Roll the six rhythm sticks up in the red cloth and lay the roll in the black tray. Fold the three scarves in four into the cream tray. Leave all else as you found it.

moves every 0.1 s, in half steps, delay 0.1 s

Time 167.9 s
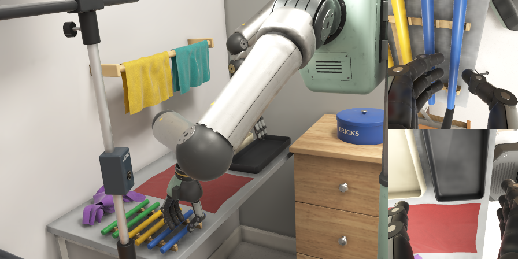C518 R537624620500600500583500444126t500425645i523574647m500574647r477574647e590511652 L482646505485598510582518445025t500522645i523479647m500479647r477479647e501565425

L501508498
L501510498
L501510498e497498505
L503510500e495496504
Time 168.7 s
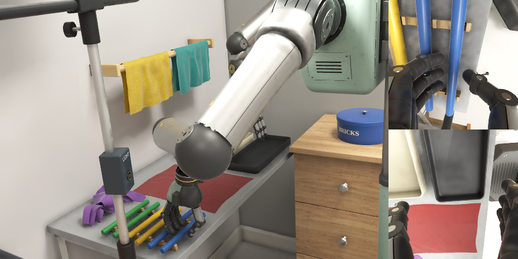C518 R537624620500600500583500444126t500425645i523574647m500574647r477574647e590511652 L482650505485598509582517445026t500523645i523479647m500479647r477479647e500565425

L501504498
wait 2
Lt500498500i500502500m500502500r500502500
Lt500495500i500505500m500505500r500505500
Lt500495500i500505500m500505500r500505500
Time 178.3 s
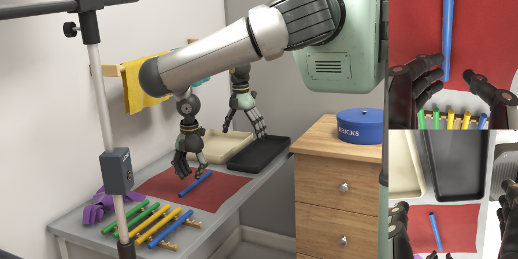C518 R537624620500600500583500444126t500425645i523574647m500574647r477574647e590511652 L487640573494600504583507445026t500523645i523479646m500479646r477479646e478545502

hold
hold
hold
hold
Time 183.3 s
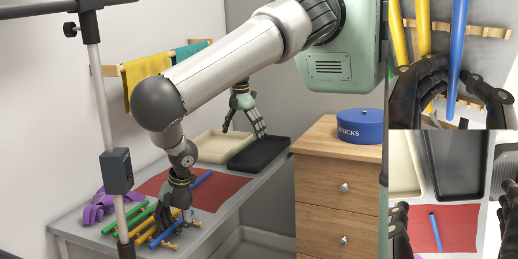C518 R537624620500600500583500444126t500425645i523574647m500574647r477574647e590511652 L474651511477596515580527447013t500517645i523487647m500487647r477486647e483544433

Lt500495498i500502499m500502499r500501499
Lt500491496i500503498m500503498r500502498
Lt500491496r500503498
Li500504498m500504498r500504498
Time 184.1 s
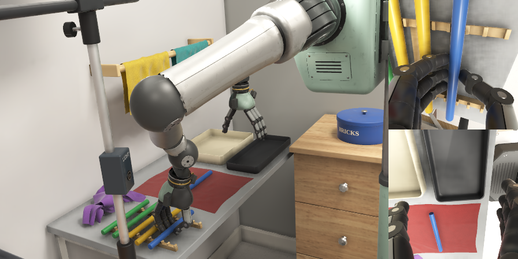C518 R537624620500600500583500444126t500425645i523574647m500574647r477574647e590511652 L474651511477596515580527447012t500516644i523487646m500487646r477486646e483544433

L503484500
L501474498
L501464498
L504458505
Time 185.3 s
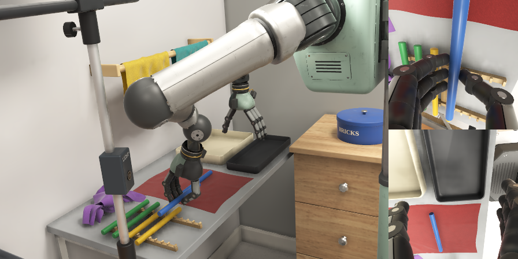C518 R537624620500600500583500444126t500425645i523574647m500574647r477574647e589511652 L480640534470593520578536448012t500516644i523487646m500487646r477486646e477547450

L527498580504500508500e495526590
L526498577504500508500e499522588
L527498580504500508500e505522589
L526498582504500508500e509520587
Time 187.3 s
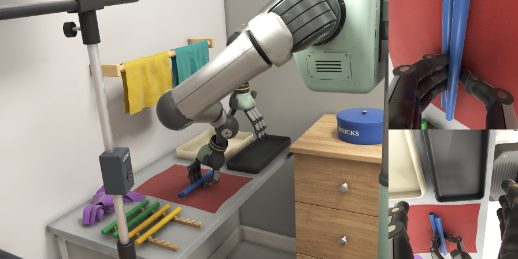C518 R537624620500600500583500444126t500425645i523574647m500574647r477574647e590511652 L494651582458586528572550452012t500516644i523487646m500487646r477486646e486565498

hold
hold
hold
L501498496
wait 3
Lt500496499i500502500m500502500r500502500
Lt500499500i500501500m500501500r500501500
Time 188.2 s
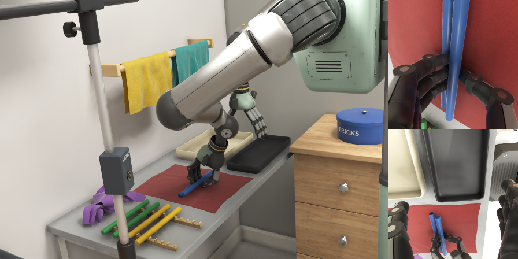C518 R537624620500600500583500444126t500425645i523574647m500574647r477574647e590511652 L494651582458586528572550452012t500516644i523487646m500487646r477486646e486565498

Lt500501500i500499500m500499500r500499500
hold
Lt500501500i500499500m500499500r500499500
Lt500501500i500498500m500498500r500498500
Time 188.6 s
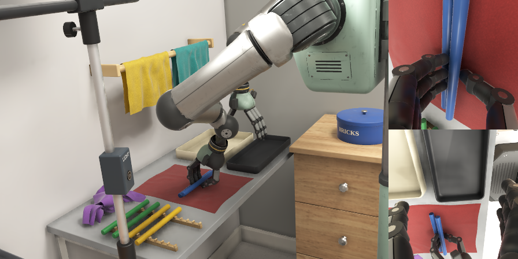C518 R537624620500600500583500444126t500425645i523574647m500574647r477574647e590511652 L494651582458586528572550452015t500518645i523485647m500485647r477485647e486565498

Lt500504500i500497500m500497500r500497500
hold
Lt500504500i500497500m500497500r500497500
L502498497t500504500
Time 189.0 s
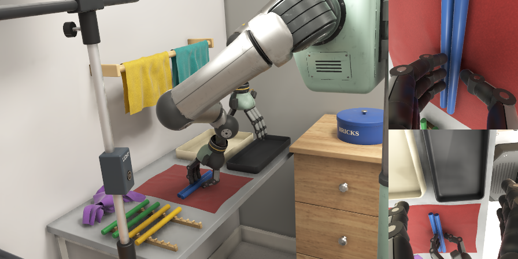C518 R537624620500600500583500444126t500425645i523574647m500574647r477574647e590511652 L494651582458586528572550452019t500519644i523483647m500483647r477482647e486565498

Lt500504500
L501498498i500499500
Lt500504501
Lt500503501
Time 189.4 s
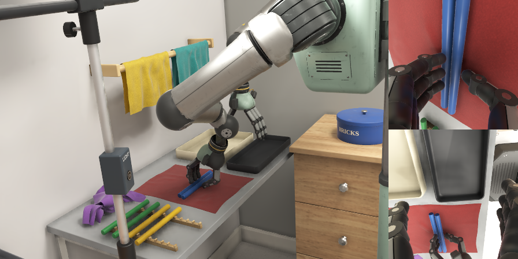C518 R537624620500600500583500444126t500425645i523574647m500574647r477574647e590511652 L494651582458586528572550452023t500521644i523481647m500481647r477481647e486565498

hold
L502494497
L502486497
L502476494t500500501
L504466488t500498500e502512484
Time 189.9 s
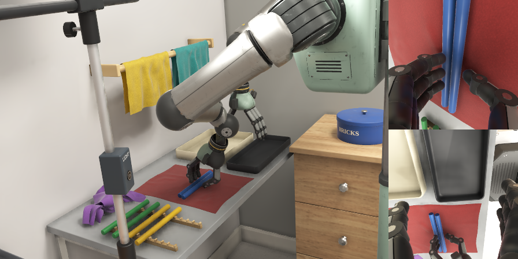C518 R537624620500600500583500444126t500425645i523574647m500574647r477574647e590511652 L495649581458586528572550452025t500523645i523481647m500481647r477481647e486565497

L502464480e503518475
L498470472
L494476467
L493478465
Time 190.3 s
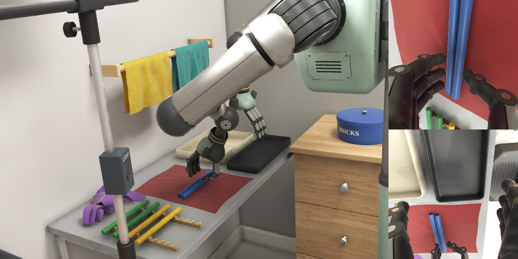C518 R537624620500600500583500444126t500425645i523574647m500574647r477574647e590511652 L494642577458586528572550452023t500522645i523481647m500481647r477481647e486567491

L493480468
L497484473
L500490483
hold
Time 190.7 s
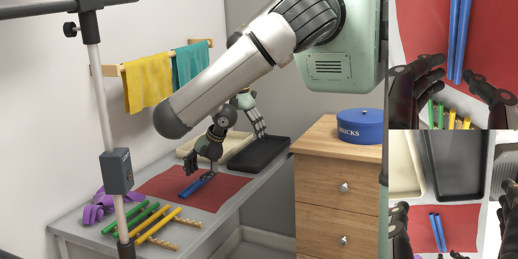C518 R537624620500600500583500444126t500425645i523574647m500574647r477574647e590511652 L493639571458586528572550452023t500522645i523481647m500481647r477481647e485567487

hold
hold
hold
hold
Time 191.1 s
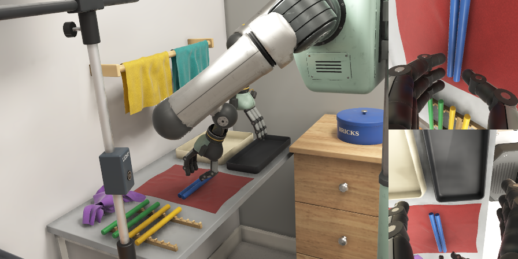C518 R537624620500600500583500444126t500425645i523574647m500574647r477574647e590511652 L493639571458586528572550452023t500522645i523481647m500481647r477481647e485567487

Le515526486
Le537554472
Le547564467
Le550560471
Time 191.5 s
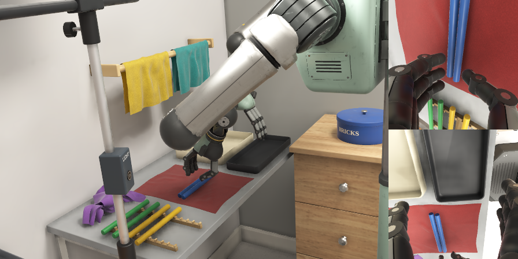C518 R537624620500600500583500444126t500425645i523574647m500574647r477574647e590511652 L493639571458587528572550452023t500522645i523481647m500481647r477481647e491576483

Le553556474
L501498498e553552474
Le548542473
Le543534474
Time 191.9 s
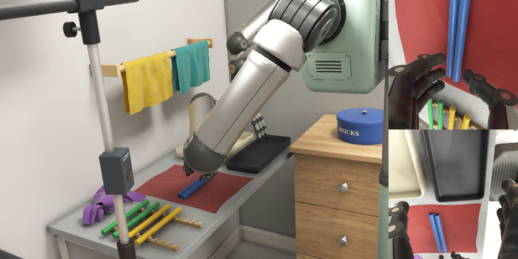C518 R537624620500600500583500444126t500425645i523574647m500574647r477574647e590511652 L493639571458587527572550452023t500522645i523481647m500481647r477481647e504588477

L501496498e534526475
Le527520475
Le522514476
Le519510477
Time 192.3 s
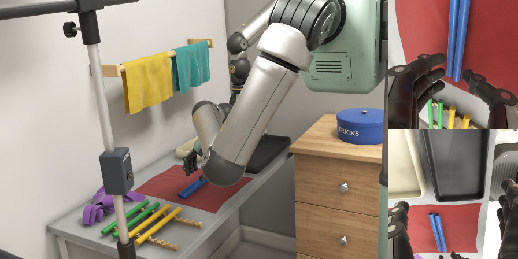C518 R537624620500600500583500444126t500425645i523574647m500574647r477574647e590511652 L493639571458587527572550452023t500522645i523481647m500481647r477481647e510592473

Le513506478
Le512506479
L501498498e510506483
Le508504486
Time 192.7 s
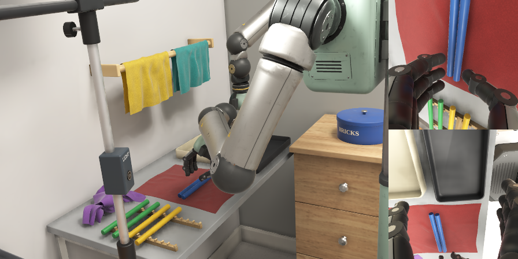C518 R537624620500600500583500444126t500425645i523574647m500574647r477574647e590511652 L493639571458587527572550452023t500522645i523481647m500481647r477481647e516595467

hold
hold
hold
L492500480t500501500i500498500m500498500r500498500
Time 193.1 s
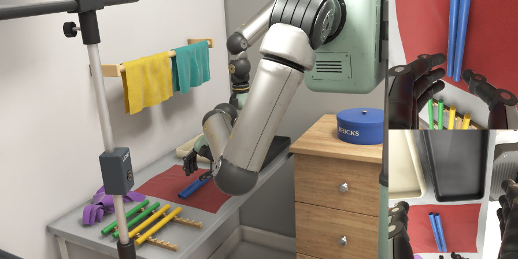C518 R537624620500600500583500444126t500425645i523574647m500574647r477574647e590511652 L493639571458587528572550452023t500522645i523481647m500481647r477481647e516595466

L483500461500500497500
L473500442497500493500
L467500428496500492500
L463500420496500495500
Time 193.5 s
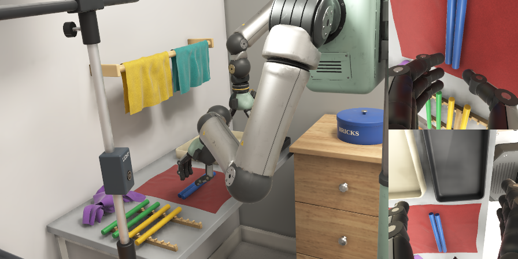C518 R537624620500600500583500444126t500425645i523574647m500574647r477574647e590511652 L488639561461588527574547451025t500522645i523479647m500479647r477479647e523597461

L462500419495500497500
L459500420495498494500
L462500419495498494500
L462500419495500494500
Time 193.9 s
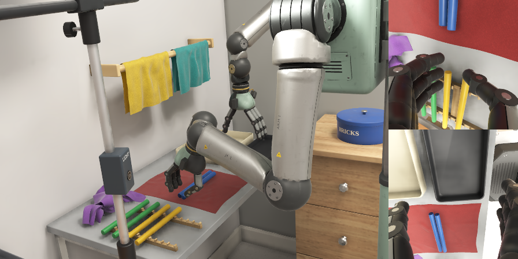C518 R537624620500600500583500444126t500425645i523574647m500574647r477574647e590511652 L480639544466591524576542450026t500522645i523479647m500479647r477479647e543602458

L460500418495500494500
L462502419495498494500
L460502421493498495500
L466512434495498497500
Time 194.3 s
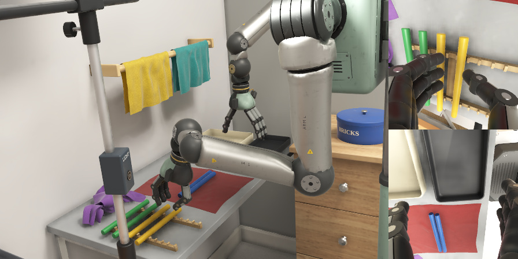C518 R537624620500600500583500444126t500425645i523574647m500574647r477574647e589511652 L472640526470593521578536448026t500522645i523479647m500479647r477479647e560604476

L470524452
L475530466
L482530477500500500500
L490526490
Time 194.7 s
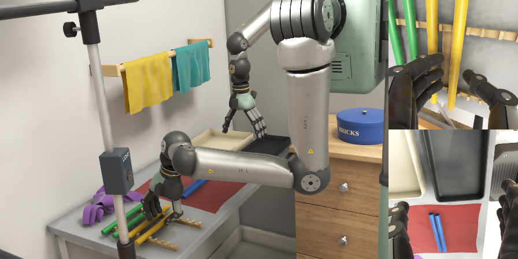C518 R537624620500600500583500444126t500425645i523574647m500574647r477574647e589511652 L465647516471594519578534448026t500522645i523479647m500479647r477479647e558605475

L497522498
L500516500e481498457
L500510500
L501504498
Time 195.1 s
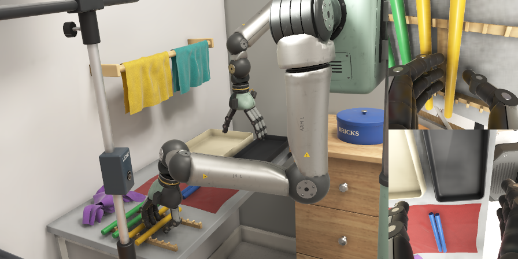C518 R537624620500600500583500444126t500425645i523574647m500574647r477574647e590511652 L465651516471594519578534448026t500522645i523479647m500479647r477479647e554604466

hold
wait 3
Lt500499500i500502500m500502500r500502500
Lt500496500i500505500m500505500r500505500
Li500505500m500505500r500505500
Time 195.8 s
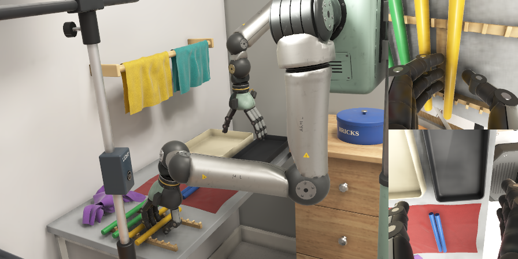C518 R537624620500600500583500444126t500425645i523574647m500574647r477574647e589511652 L465651516471594519578534448025t500522645i523479647m500479647r477479647e555604466

Lt500496500i500505500m500505500r500505500
Lt500496500i500505500m500506500r500505500
Lt500496501i500505500m500506500r500506500
Lt500496501i500501500m500500499r500501500
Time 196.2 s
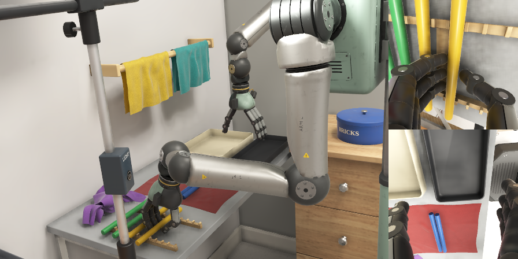C518 R537624620500600500583500444126t500425645i523574647m500574647r477574647e589511652 L465651516471594519578535448014t500517645i523485647m500485647r477485647e554604466

Lt500499500i500502499m500502499r500502499
Lt500497498i500503499m500504499r500503499
Lt500494497i500506498m500507498r500506498
Lt500492497r500507498
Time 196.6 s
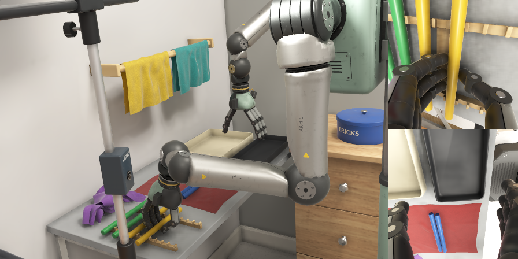C518 R537624620500600500583500444126t500425645i523574647m500574647r477574647e589511652 L465651516471594519578535448013t500516645i523485647m500485647r477485647e554604466

Lt500493497r500506498
hold
hold
L501488498
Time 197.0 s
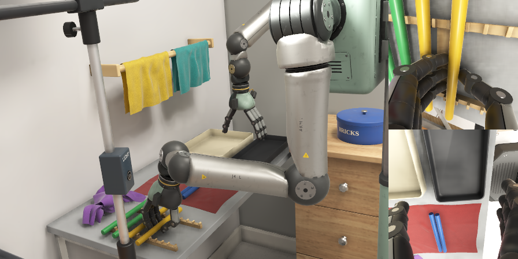C518 R537624620500600500583500444126t500425645i523574647m500574647r477574647e590511652 L464651516471594519578535448011t500515645i523486647m500486647r477486647e554604466

L501478498
L503464500
L503458502
L510460517
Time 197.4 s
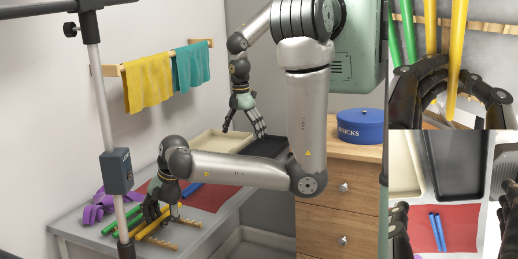C518 R537624620500600500583500444126t500425645i523574647m500574647r477574647e589511652 L465646516471594520578535448011t500516645i523486647m500487647r477487647e556605475

L518464530500500503500
L527476548502500504500
L538490568504500505500
L543498574504500505500
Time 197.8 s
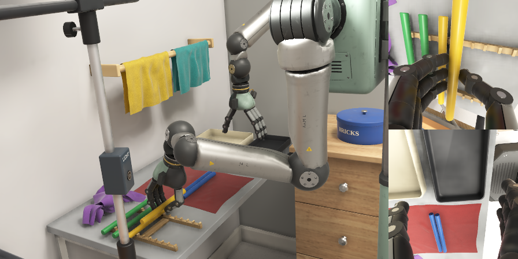C518 R537624620500600500583500444126t500425645i523574647m500574647r477574647e589511652 L469640525469593520578537449011t500516645i523486647m500487647r477487647e559604482

L545500578504500505500
L544500580505500506500
L545502578505500506500
L545500578505500506500
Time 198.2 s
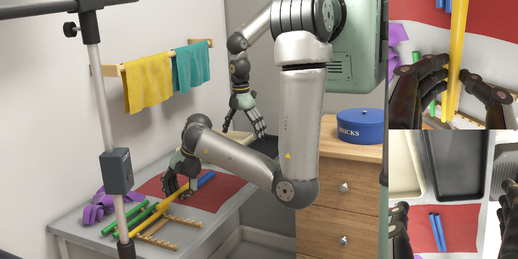C518 R537624620500600500583500444126t500425645i523574647m500574647r477574647e590511652 L479640542465591522576541450011t500516645i523486647m500487647r477487647e547603461

L545498578
L543498577505502503500t500492497
L545498578505502506500
L542500576505500506500
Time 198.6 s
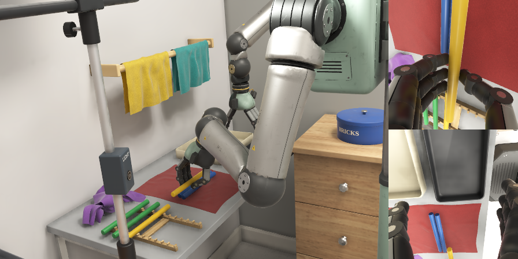C518 R537624620500600500583500444126t500425645i523574647m500574647r477574647e589511652 L490640562461589525574546451010t500515644i523487647m500487647r477487647e524598460

L541502573505500503500
L537510563503502502500
L529520550503502502500
L519530533
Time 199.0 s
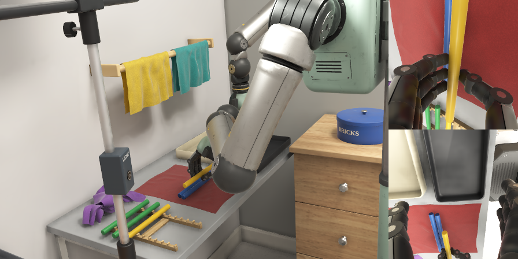C518 R537624620500600500583500444126t500425645i523574647m500574647r477574647e589511652 L496642575459587527572549452010t500515644i523487647m500487647r477487647e516595469

L511534520e475486529
L505526511e483490520
L501518506
L503512502
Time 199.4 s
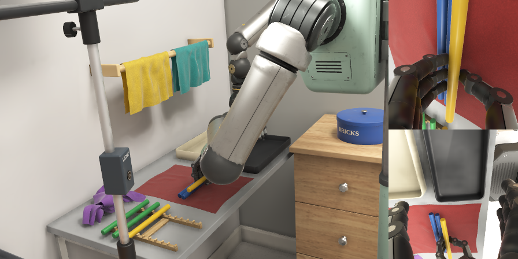C518 R537624620500600500583500444126t500425645i523574647m500574647r477574647e590511652 L498649579458587527572550452010t500515644i523487647m500487647r477487647e510592475

L500510500
L500508500
L500506500
hold
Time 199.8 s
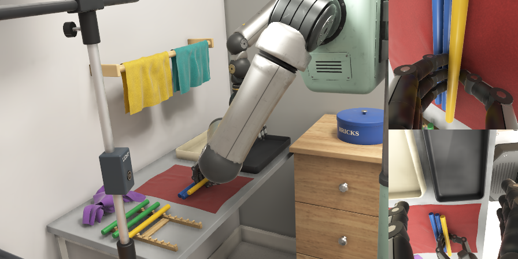C518 R537624620500600500583500444126t500425645i523574647m500574647r477574647e590511652 L498651580459587527572550452010t500515644i523487647m500487647r477487647e509591476

L500500497
hold
hold
L501498498
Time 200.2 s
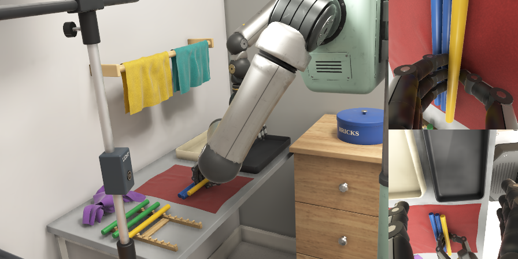C518 R537624620500600500583500444126t500425645i523574647m500574647r477574647e590511652 L498651580459587528572550452010t500515644i523487647m500487647r477487647e509591476

Lt500494498i500503499m500503499r500503499
L501496498t500498500i500501500m500501500r500501500
Lt500501500i500499500m500499500r500499500
L501496498
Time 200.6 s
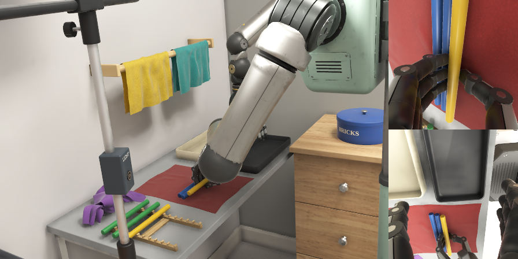C518 R537624620500600500583500444126t500425645i523574647m500574647r477574647e590511652 L498651580459587528572550452011t500516645i523487647m500487647r477487647e509591476

Lt500501500i500499500m500499500r500499500
Li500499500m500499500r500499500
Lt500503500i500497500m500497500r500497500
Lt500504500i500496500m500496500r500496500
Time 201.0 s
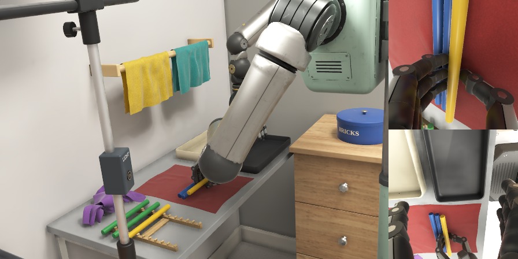C518 R537624620500600500583500444126t500425645i523574647m500574647r477574647e590511652 L498651580459587528572550452015t500517645i523485647m500485647r477485647e509591476

L501494498t500502500i500498500m500498500r500498500
L502486497t500504500i500495500m500495500r500495500
L503476492
L500464486i500497500
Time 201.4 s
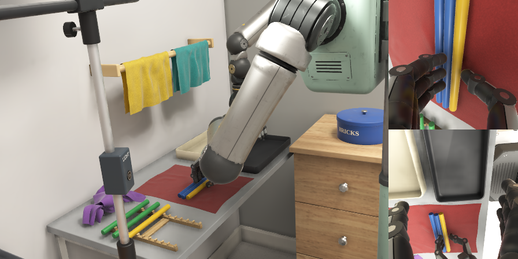C518 R537624620500600500583500444126t500425645i523574647m500574647r477574647e590511652 L498649580459587528572550452022t500521645i523481647m500481647r477481647e509592476

L491458474
L480462459
L470470449
L463478445497498498500
